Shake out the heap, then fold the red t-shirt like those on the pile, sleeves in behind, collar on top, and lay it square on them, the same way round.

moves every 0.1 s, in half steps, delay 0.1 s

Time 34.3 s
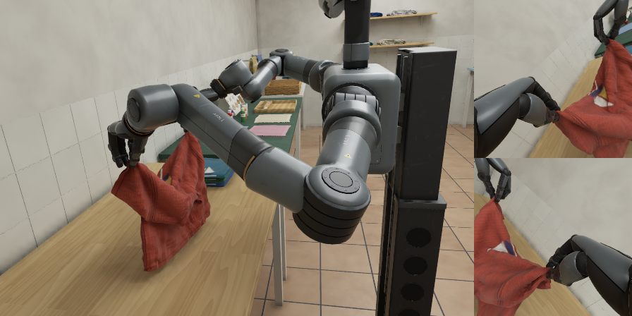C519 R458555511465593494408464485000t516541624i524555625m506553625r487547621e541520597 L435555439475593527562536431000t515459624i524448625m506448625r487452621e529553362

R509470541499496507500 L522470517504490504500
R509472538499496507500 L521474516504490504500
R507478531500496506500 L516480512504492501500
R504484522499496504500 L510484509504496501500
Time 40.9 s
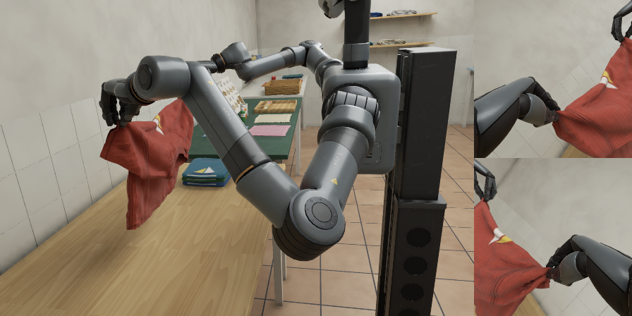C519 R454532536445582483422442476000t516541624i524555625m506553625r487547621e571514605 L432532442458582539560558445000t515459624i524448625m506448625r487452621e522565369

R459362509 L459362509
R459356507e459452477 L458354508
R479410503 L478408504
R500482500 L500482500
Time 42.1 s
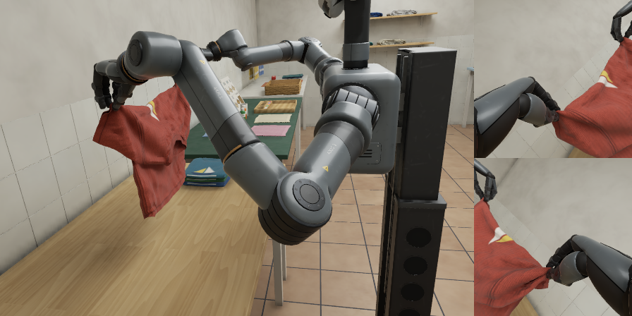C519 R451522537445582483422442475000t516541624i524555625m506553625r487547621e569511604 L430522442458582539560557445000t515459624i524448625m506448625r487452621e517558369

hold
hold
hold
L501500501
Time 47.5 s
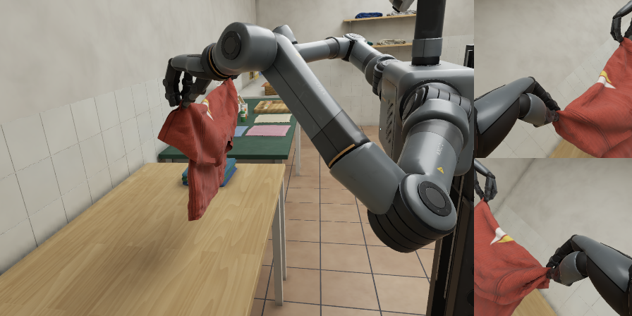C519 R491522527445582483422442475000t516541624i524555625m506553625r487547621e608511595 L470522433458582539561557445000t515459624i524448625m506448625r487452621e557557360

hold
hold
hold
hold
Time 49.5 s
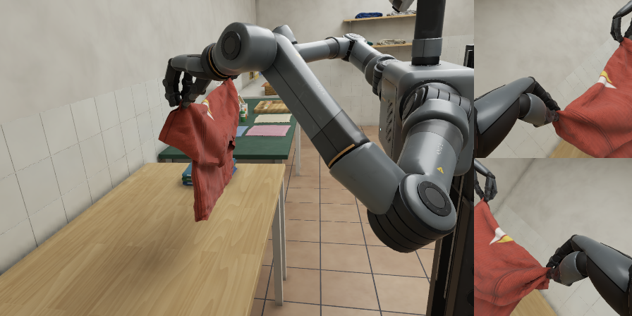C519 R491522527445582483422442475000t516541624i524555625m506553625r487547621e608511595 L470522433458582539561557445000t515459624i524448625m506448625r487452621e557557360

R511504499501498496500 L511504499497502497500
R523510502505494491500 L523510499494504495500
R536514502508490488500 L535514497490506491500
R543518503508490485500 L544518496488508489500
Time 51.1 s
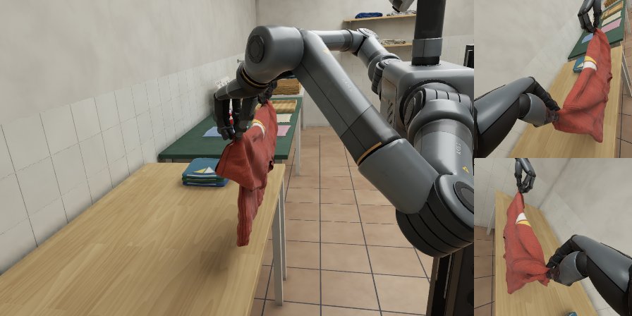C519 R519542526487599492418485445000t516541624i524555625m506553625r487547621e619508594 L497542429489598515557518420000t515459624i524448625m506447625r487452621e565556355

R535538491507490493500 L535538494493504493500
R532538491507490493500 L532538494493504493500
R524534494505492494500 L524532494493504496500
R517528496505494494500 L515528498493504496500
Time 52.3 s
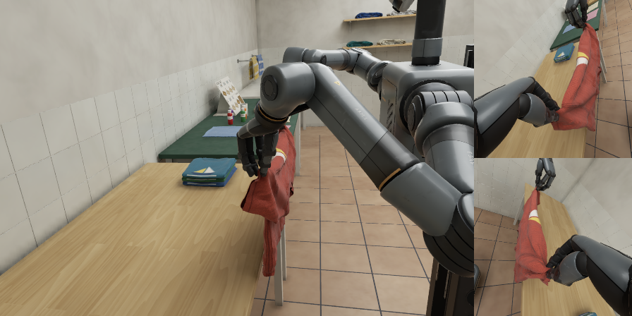C519 R530563523500600500427500432000t516541624i524555625m506553625r487547621e614528599 L509563427499600502552503415000t515459624i524448625m506447625r487452621e575564353

R499524504500502500500e448710453 L500526500499500499500
R499526504e450700421 L500528500
R499526501501502501500e456670396 L501528499499500499500
R501524499e470622404 L501526499
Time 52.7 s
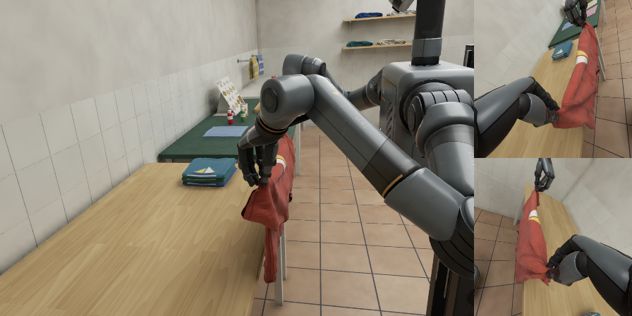C519 R530568524500600499426500432000t516541624i524555625m506553625r487547621e604570590 L509568427500600501552501415000t515459624i524448625m506447625r487452621e578565353

R503522497e484576427 L501522499
R503516497e491538459 L501514501
L501506501
hold
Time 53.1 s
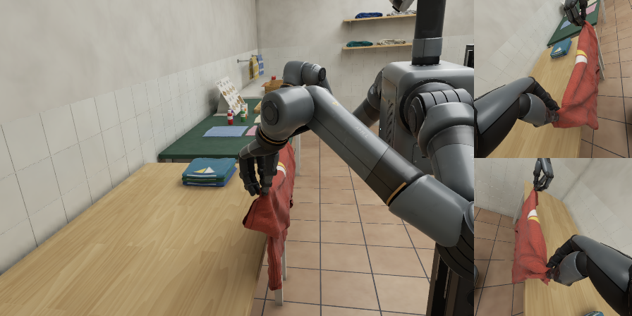C519 R530573524500600500426500433000t516541624i524555625m506553625r487547621e601589574 L509573427500600501552500415000t515459624i524448625m506447625r487452621e580567353

hold
hold
hold
hold
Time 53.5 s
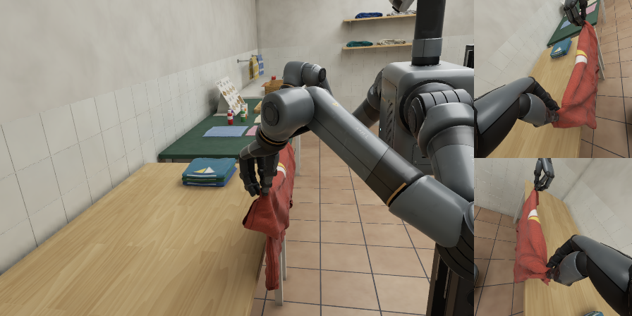C519 R531573524500600500426500433000t516541624i524555625m506553625r487547621e600589574 L509573427500600501552500415000t515459624i524448625m506447625r487452621e580567353

hold
hold
hold
hold
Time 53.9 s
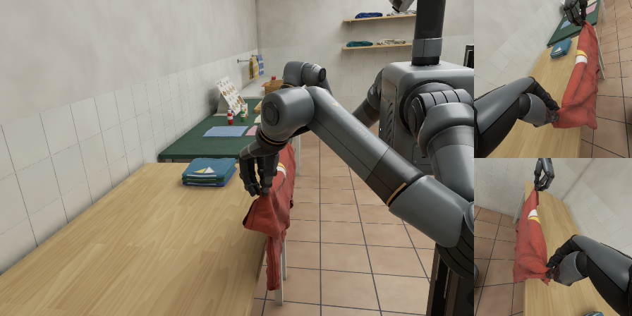C519 R531573524500600500426500433000t516541624i524555625m506553625r487547621e600589574 L509573427500600501552500415000t515459624i524448625m506447625r487452621e580567353

hold
R489500503 L489500503
R476500506499502501500e496486513 L476500506500498500500
R464502508497504503500e497476521 L465502506501496501500
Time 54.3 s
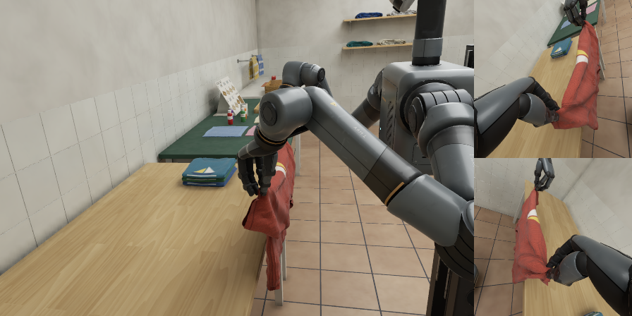C519 R529573524500600500426500433000t516541624i524555625m506553625r487547621e600589574 L507573427500600501552501415000t515459624i524448625m506447625r487452621e579567353

R457504510497504503500e492482515 L458502508503496503500
R455504511497504503500 L454504510504498504500
R454504510497504503500 L454504510504498504500
R454506510497504503500 L455506508503496503500
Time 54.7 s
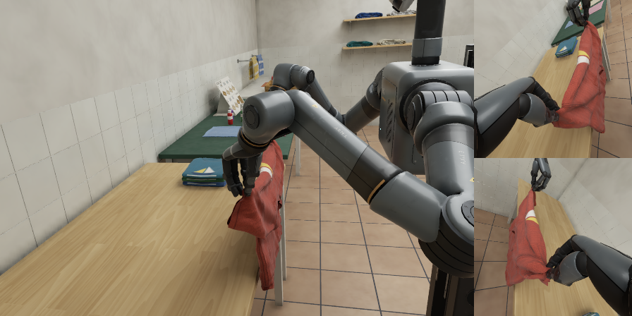C519 R520574526498600498424497435000t516541624i524555625m506553625r487547621e598585577 L498574429498600503554503416000t515459624i524448625m506447625r487452621e573565354

R457506510496504504500 L457506510503496503500
R457508510496504504500 L457508510503496503500
R457508510496504504500 L457508510503496503500
R457508510497504503500 L457508510504498504500
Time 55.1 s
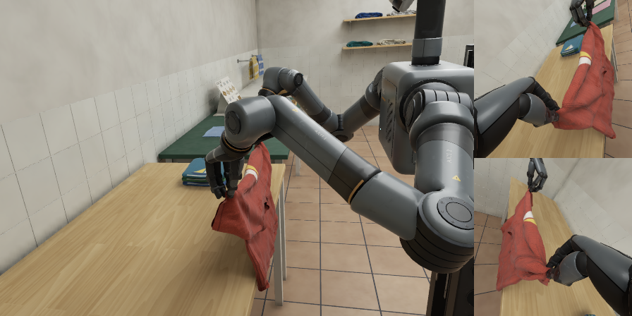C519 R510576528495600496422494437000t516541624i524555625m506553625r487547621e594584576 L488576431497600505556506418000t515459624i524448625m506447625r487452621e567564357

R458508511499504504500 L458510508504498504500
R458510511498506506500 L458510508504496504500
R459512509498506506500 L458512508504496504500
R459514509496506507500 L459514509506496505500
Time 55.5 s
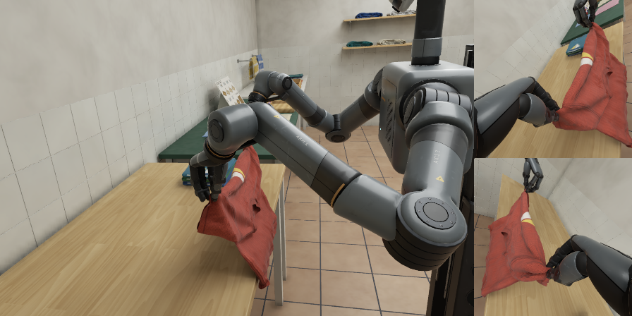C519 R500578531492600494420490441000t516541624i524555625m506553625r487547621e591584574 L479578433494600508558510419000t515459624i524448625m506447625r487452621e562565360

R459516509495506506500 L459516509506496505500
R459518509495506506500 L458520508506498505500
R459520509498506506500 L461522508504498504500
R461524508498506506500 L461524508504496504500
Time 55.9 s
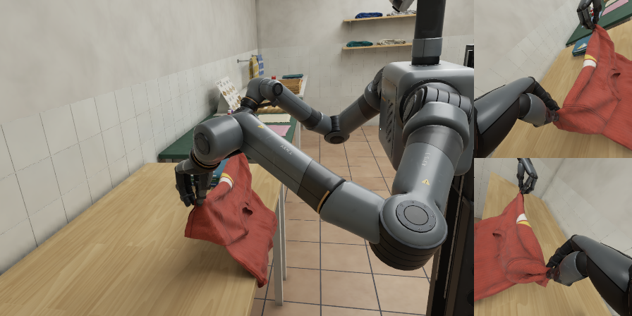C519 R491582533488599491418485444000t516541624i524555625m506553625r487547621e589584572 L470582435491599512559515421000t515459624i524448625m506447625r487452621e558567364

R461524508496506507500 L461524508506496505500
R462526509496506507500 L462526506506496505500
R462526509496506507500 L464526508506496505500
R464526508496506507500 L464526508506496505500
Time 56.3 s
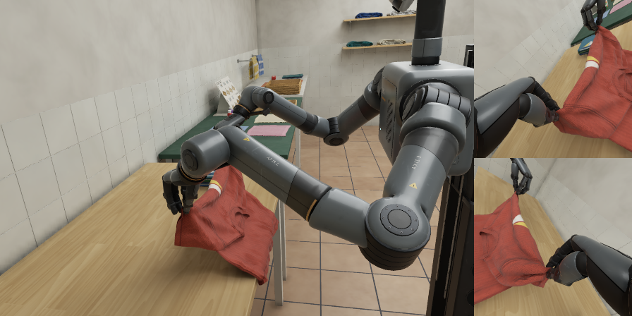C519 R482587535483598490417480448000t516541624i524555625m506553625r487547621e587585570 L461587437488598516561520423000t515459624i524448625m506447625r487452621e555571368

R465528509498508506500 L464526508506498505500
R465528509498508506500 L466526508504498504500
R466528508496506504500 L468528506503496505500
R468528509498506506500 L466530508503494505500
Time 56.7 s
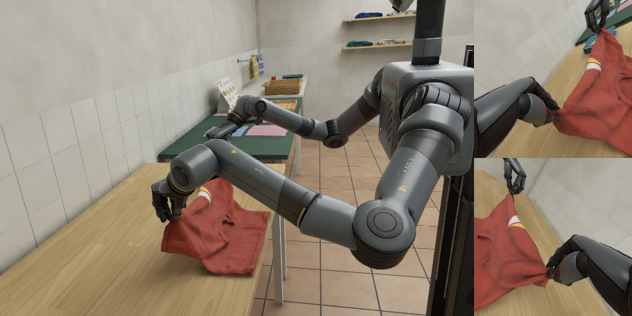C519 R474593536479597488415476453000t516541624i524555625m506553625r487547621e586587567 L453593439485597519562525425000t515459624i524448625m506447625r487452621e552573372

R469530507498506506500 L468530506504496504500
R469532505498506506500 L471532506503496503500
R468534506499506504500 L471534506503496503500
R469534507499506504500 L469534507503496505500
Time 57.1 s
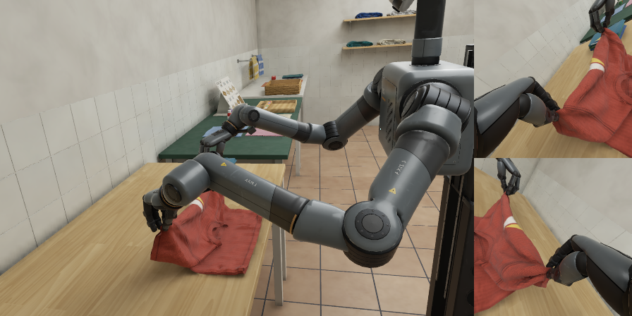C519 R467600538475596487414472457000t516541624i524555625m506553625r487547621e584588565 L446600441482596521563528428000t515459624i524448625m506447625r487452621e550576377

R472534507498506506500 L471536506504496504500
R472536507498506506500 L471536506504494504500
R471536506499506504500 L472534507
R471536506499506504500 L473536506502496504500
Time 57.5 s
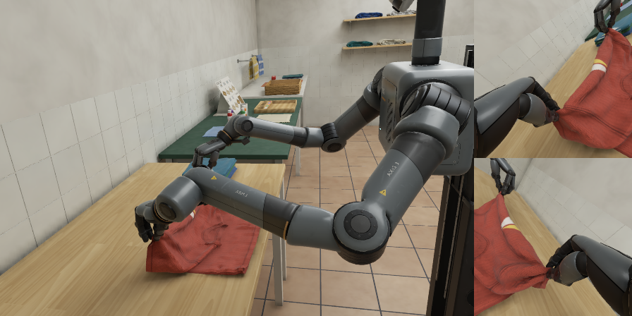C519 R461608539471595487413468462000t516541624i524555625m506553625r487547621e582588561 L439608442479595524565532431000t515459624i524448625m506447625r487452621e547579382

R473536506498506506500 L472536504503496505500
R473536506499506504500 L472536507504496504500
R472534507500506503500 L473534506503494503500
R472536504499506504500 L473536506
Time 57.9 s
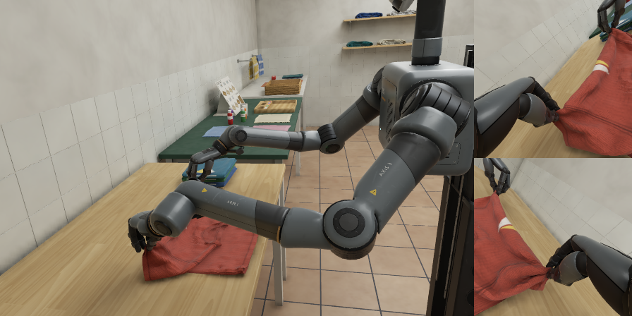C519 R454616541468594487413466466000t516541624i524555625m506553625r487547621e579589558 L433616444476594525566535433000t515459624i524448625m506447625r487452621e545580388

R473536506499508504500 L473536506500496503500
R475534504499508501500 L473536506500496503500
R478530504499506501500 L478532504501496501500
R483524504500504503500 L483524504501496501500
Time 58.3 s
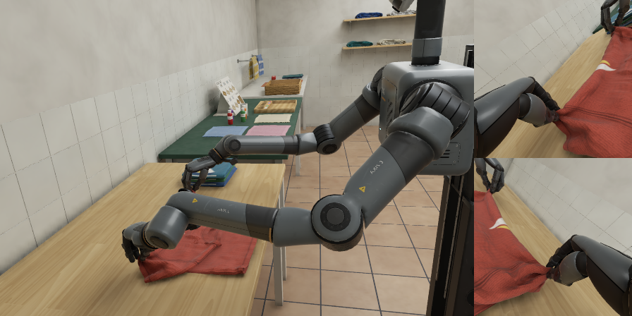C519 R449624542466593488412464470000t516541624i524555625m506553625r487547621e575587554 L427624445474593525567536436000t515459624i524448625m506447625r487452621e541580394

R489520503500504503500 L489518503
R493510502 L493508502
hold
hold
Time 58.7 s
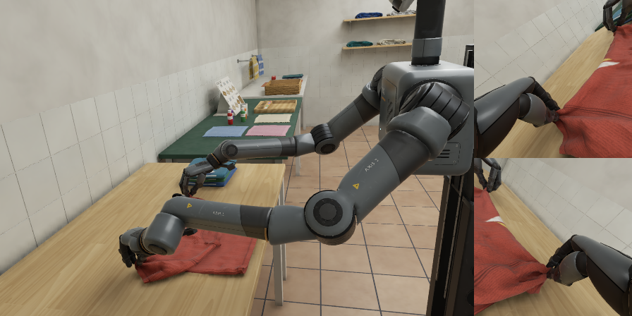C519 R446627543464593489412462472000t516541624i524555625m506553625r487547621e573587552 L425627445473593525568537437000t515459624i524448625m506447625r487452621e539580399

hold
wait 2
R501506501502500494500 L500506500497498497500
R499512501504500490500 L499512499494500495500
R497514500504500490500 L497514500492500491500
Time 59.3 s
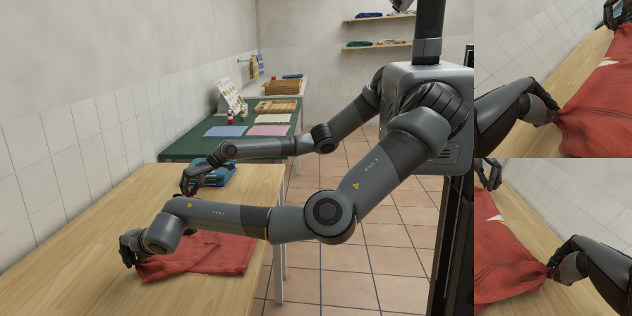C519 R447628543467594490411465472000t516541624i524555625m506553625r487547621e572586552 L425628445474594524569535437000t515459624i524448625m506447625r487452621e539580399

R497514500502500489500 L497514500492500491500
R499514501504500487500 L499514499491500492500
R501512501505500488500 L500512500491500492500
R501508501 L500508500
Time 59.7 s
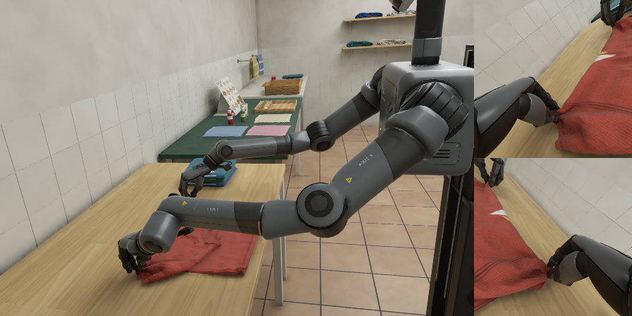C519 R446631543475597492408474471000t516541624i524555625m506553625r487547621e569583550 L424631445480596518571527435000t515459624i524448625m506447625r487452621e536577402

hold
hold
R499498499500500500500
hold
hold
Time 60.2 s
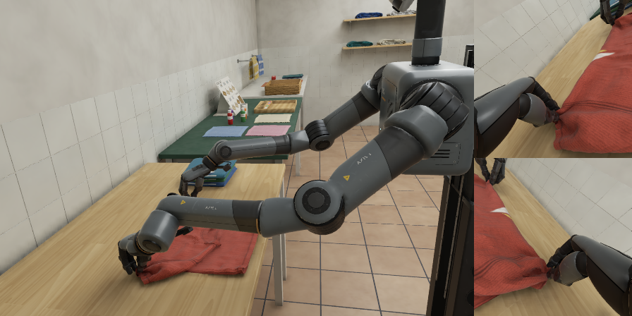C519 R446632543477597493407476471000t516541624i524555625m506553625r487547621e567582550 L424632445482597517571525434000t515459624i524448625m506447625r487452621e535576403

Rt506535481i498480490m500488493 Lt507464481i498523489m500512494
Rt504523489i499488494m500495496r499507501 Lt505476488i499513494m500504496r499494500
Rt501499498i501505499m500509499r499514501 Lt503501497i501494499m500490499r499487501
Rt501480501i502516500m500514500r498523501 Lt502519500i502482500m500486500r498478500
Rt501477500i502517500m500518500r498517500 Lt502523500i502480499m500482500
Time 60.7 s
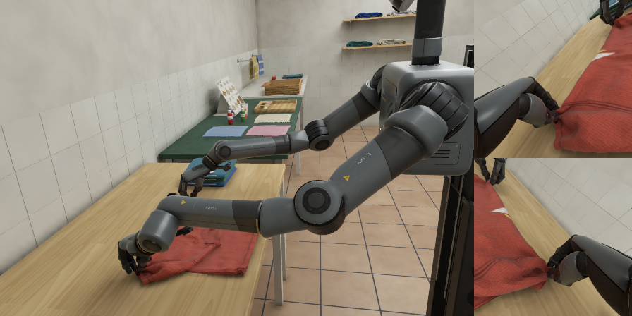C519 R446632543477597493407476471000t516542623i524557624m506555624r487554621e567582550 L424632445482597517571525434000t515458623i524446625m506445624r487446621e535576403

Rt500480500i501514500m500514500r499509499 Lt501521501i502483499r499491499
Rt500492500i500505500m500507500r500505499 Lt500509500i501493499m500493500r499494499
Rt500498500m500502500 Lt500502500i500499500
Ri500499500 Lr500497500
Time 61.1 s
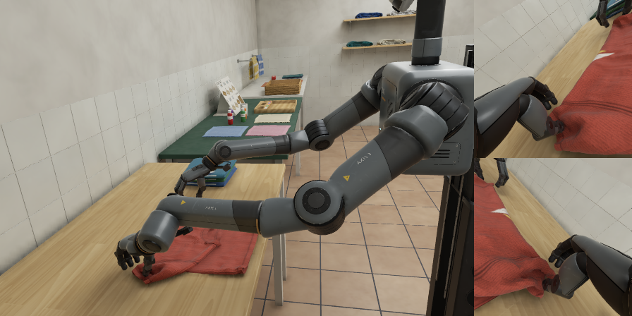C519 R446632543477597493407476471037t517520623i526574624m506573624r485570621e567582550 L424632445482597517571525434037t517480623i526426624m506427624r485430621e535576403

Rt500501500i500499500
hold
hold
R499486501 L499486501499500499500
R497470503500500497500 L497472500
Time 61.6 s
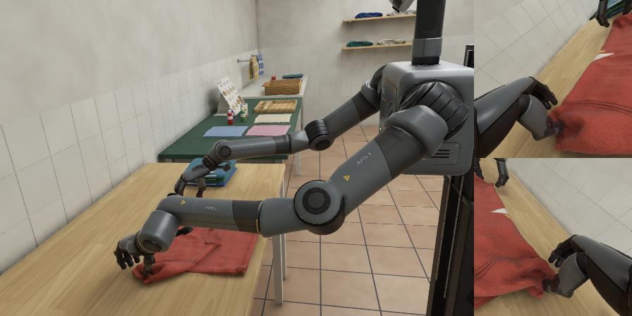C519 R446632543477597493407476471036t517521623i526573624m506574625r485573621e567582550 L424632445482597517571524434037t517480623i526427624m506427624r485426621e535576403

R499456504501500496500 L496456499497500497500
R499450504501500496500t500497500i500503500m500503500r500504500 L497450497498500496500t500503500i500496500m500496500r500497500
R500448503501502496500t500496500i500504500 L497446495498498496500r500496500
R502452504501504496500m500503500 L500450494496496496500
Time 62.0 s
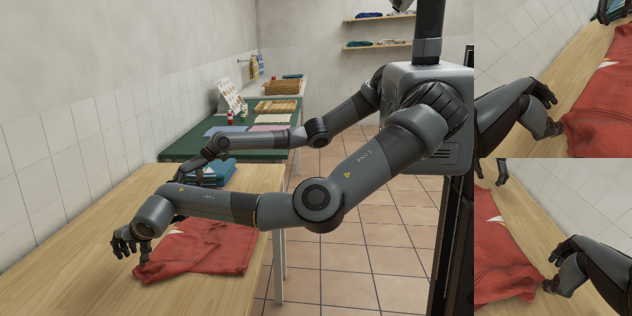C519 R446622544479598493407478471039t517519623i526574624m506575625r485575621e567580551 L424623444484598515572522434040t517481623i526425624m506425624r485425621e534574401

R509454505502506494500 L505452494496494496500
R516454503501508493500r500501500 L514456494497492495500
R524456500501510493500 L522458490497490495500
R531458501502510494500 L528458487497490495500
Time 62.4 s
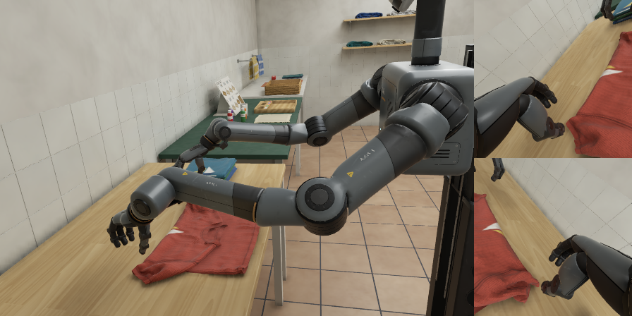C519 R448612545484599495404483476044t517517623i526577624m506577625r485577621e567579554 L425612443487599511576517437043t517483623i526423624m506423624r485423621e534572397

R540460501501510493500 L536460484495490493500
R542462498501510493500 L542460483495492493500
R545468497501508493500 L543466482497492495500
R545472497501508493500 L542472483497492495500e522498460
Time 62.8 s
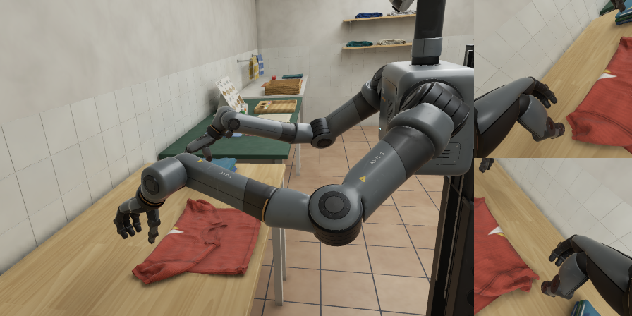C519 R457604544488599498402488483044t517517623i526577624m506577625r485577621e571582557 L434604439490599507581512443043t517483623i526423624m506423624r485423621e538573389

R540478498502506494500 L536478487497494495500
R531484498501504496500 L528484490497496497500
R516492501 L515492495499498499500
hold
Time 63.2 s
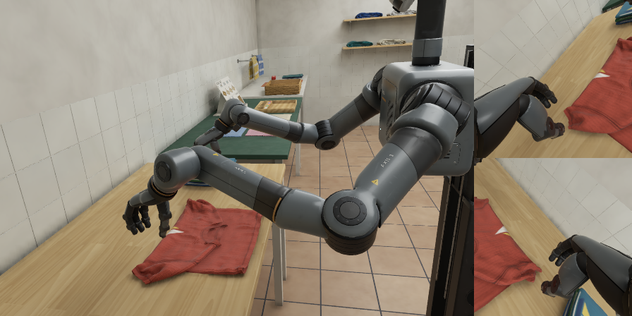C519 R465600544491600499401491487044t517517623i526577624m506577625r485577621e576585559 L441599436492600505584509446043t517483623i526423624m506423624r485423621e542573382

hold
hold
R501500499
hold
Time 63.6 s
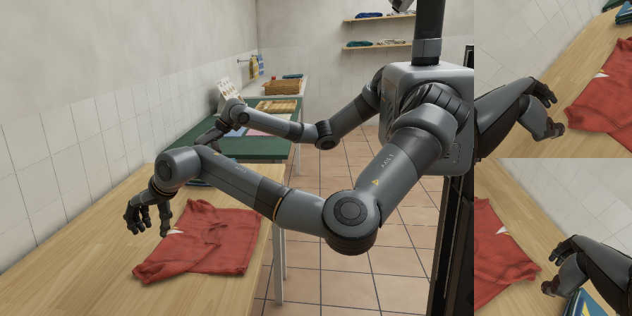C519 R465600544491600499401491487044t517517623i526577624m506577625r485577621e576585559 L441600436493600505584509446043t517483623i526423624m506423624r485423621e543573382

hold
R503500500 L503500500 B501500500
R506500500 L507500498 B503500500
R508500500 L508500497 B505500500
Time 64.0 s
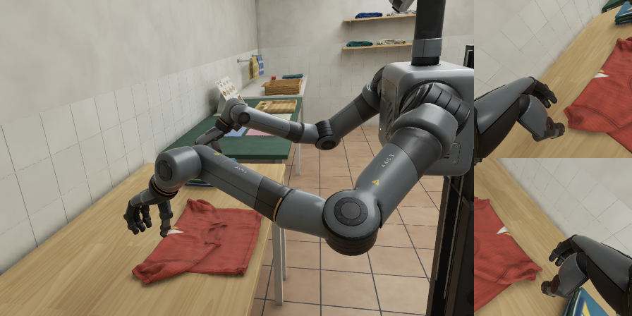C519 R465600544491600499401491487044t517517623i526577624m506577625r485577621e576585559 L441599436493600505584509446043t517483623i526423624m506423624r485423621e543573382

R511500497 L510500498 B506500500
R514500496 L513502498 B507500500
R517500496 L517500496 B508500500
R520498496 L521498495 B510500500
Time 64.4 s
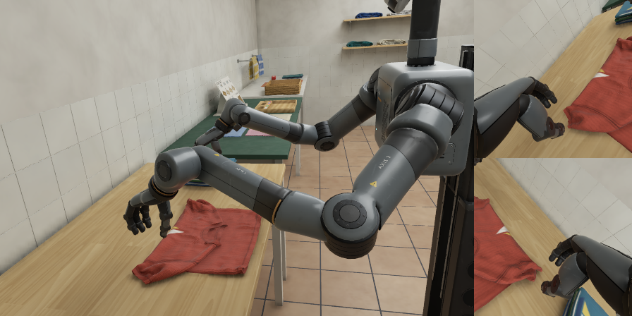C519 R465600544491600499401491487044t517517623i526577624m506577625r485577621e575587561 L441600436493600505584509446043t517483623i526423624m506423624r485423621e542574380

R521500495 L521500495 B511500500
R521500495 L522502493 B512500500
R524502494 L524500494 B513500500
R527498494 L527500494 B514500500
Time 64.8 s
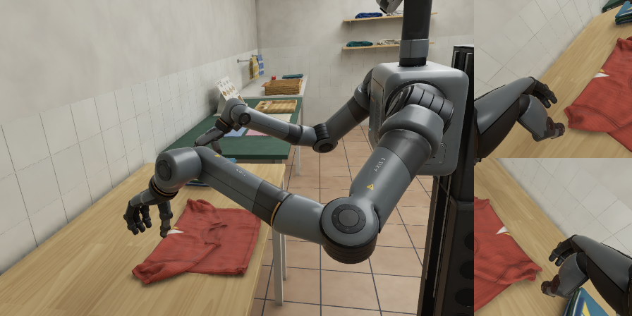C519 R465600544491600499401491487044t517517623i526577624m506577625r485577621e574589562 L441600436493600505584509446043t517483623i526423624m506423624r485423621e541574378

R529500494 L529500494 B514500500
R529500494 L531500493 B515500500
R532500494 L531500493 B516500501
R531500493 L531500493 B516500501
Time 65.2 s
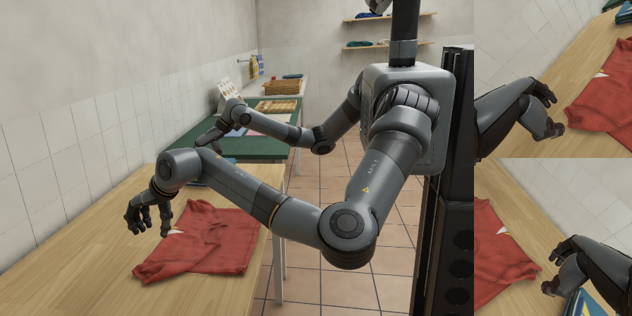C519 R465599544491600499401491487044t517517623i526577624m506577625r485577621e573591564 L441600436492600505584509446043t517483623i526423624m506423624r485423621e540575376

R531502493 L531500493 B516500500
R534500492 L532500494 B517500500
R534498492 L534498492 B517500500
R531500493 L534500492 B517500500
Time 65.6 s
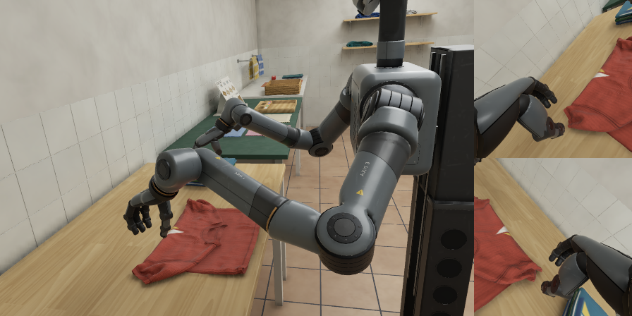C519 R465600544491600499401491487044t517517623i526577624m506577625r485577621e571594567 L441599436492600505584509446043t517483623i526423624m506423624r485423621e538576374

R534500492 L534500492 B516500500
R532500494 L531500493 B516500500
R531500493 L529500494 B515500500
R529498494 L528498493 B515500500
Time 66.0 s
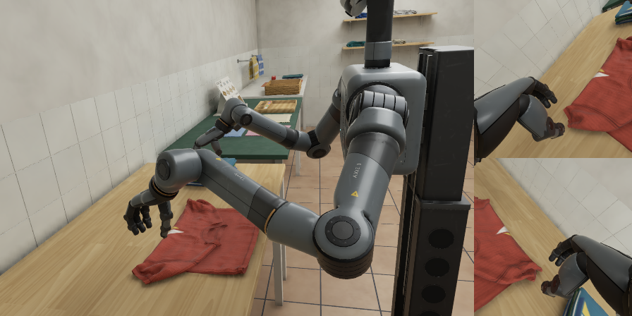C519 R465600544491600499401491487044t517517623i526577624m506577625r485577621e569596569 L441600436492600504584509446043t517483623i526423624m506423624r485423621e537576371

R529500494 L528500493 B515500500
R527500494 L527500494 B514500500
R524502494 L524500494 B512500500
R521500495 L524500494 B511500500
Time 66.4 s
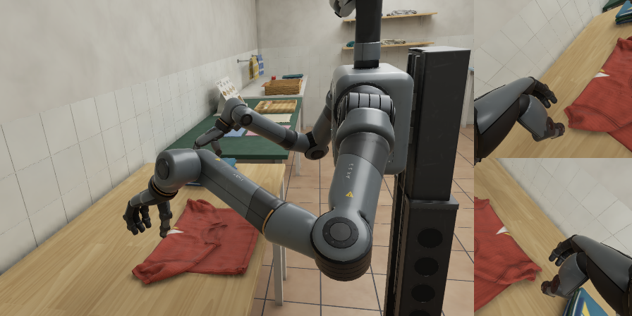C519 R465600544491600499401491487044t517517623i526577624m506577625r485577621e568598570 L441600436493600504584509446043t517483623i526423624m506423624r485423621e536576370

R521498495e515508492 L522498496 B511500501
R520498496 L518500498 B510500501
R515500498 L514500496 B508500500
R513500498 L512500495 B506500500
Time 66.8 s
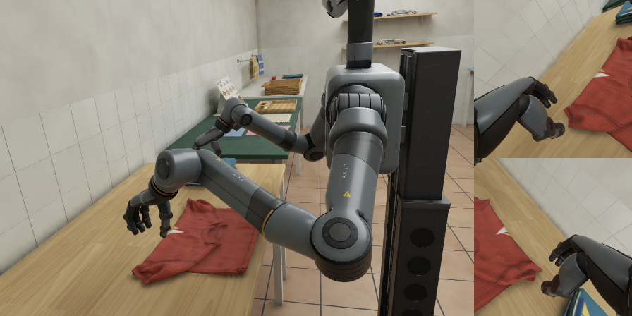C519 R465600544491600499401491487044t517517623i526577624m506577625r485577621e567599570 L441600436493600504584509446043t517483623i526423624m506423624r485423621e536576369

R511498497 L513498498 B505500500
R510500498 L508498500 B504500500
L504500498 B503500500
hold
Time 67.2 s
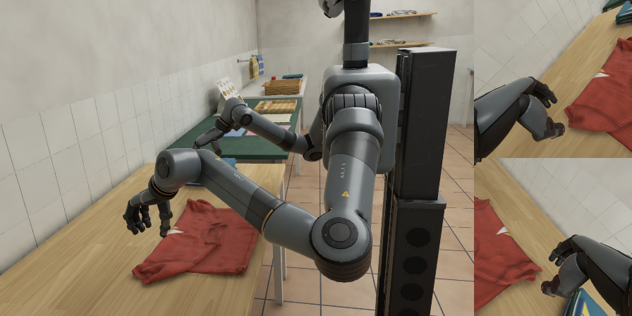C519 R465600544491600499401491487044t517517623i526577624m506577625r485577621e566600571 L441599436493600504584509446043t517483623i526423624m506423624r485423621e535576369

hold
L503500500
hold
hold
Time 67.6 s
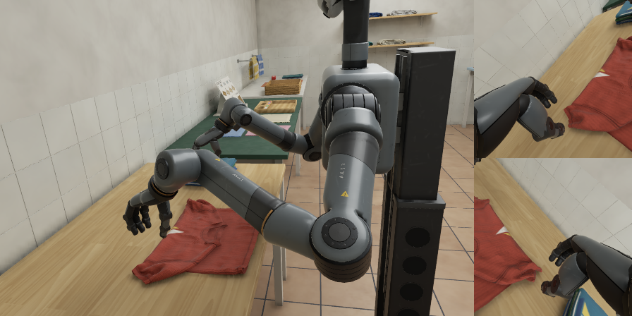C519 R465600544491600499401491487044t517517623i526577624m506577625r485577621e566600571 L441600436493600504584509446043t517483623i526423624m506423624r485423621e535576369

R500500500
hold
hold
R504506490500498500500t500502500i500498500m500498500r500498500 L506506508t500497500i500502500m500502500r500502500
R505512480501496499500t500503500i500499500m500499500r500496500 L514512518499500499500i500501500m500501500r500504500
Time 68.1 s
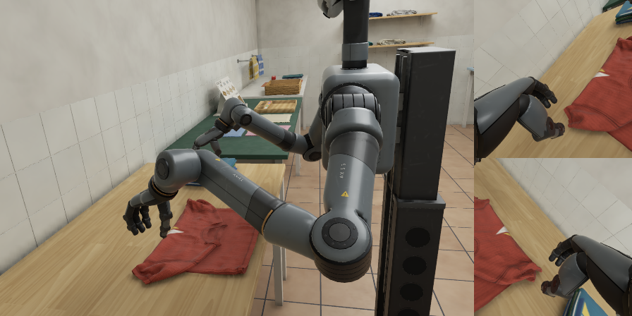C519 R465600544491600499401491487044t517517623i526577624m506577625r485577621e566600571 L441600436493600504584509446043t517483623i526423624m506423624r485423621e535576369

R507520471500496497500t501513498i499493499m500496499 L521520527t501488499i500506500m500503500
R508524464500496497500t500501500i500500501m500499500 L526524534498500496500t500500501i500500501m500500501
R510526458501494496500t501509498i500494499m500496499 L528526535498500496500t500491499i500505500m500503500
R510526458501494496500t499496501i500500501m500499500 L528524535498500496500t499504501i500501500m500502500
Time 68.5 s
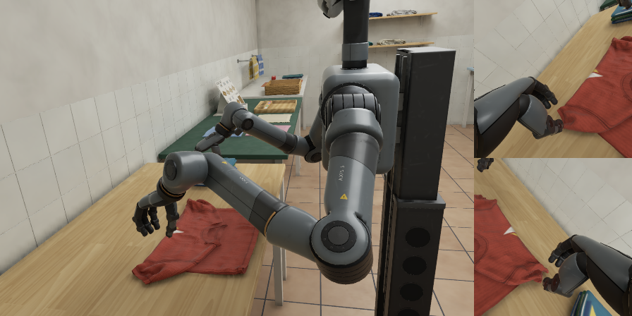C519 R466604538493600499402493484033t517524623i526573624m506574624r485574621e567601569 L445604441494600503584506446033t518476623i526427625m506425625r485426621e536578370

R509526460501494496500 L529526534i500501500
R509528460500494497500i500502500 L528526535497500497500
R509526460500494497500 L529528537497500497500t500502500i500499500
R511526461501494496500t500499500 L528526535498500496500
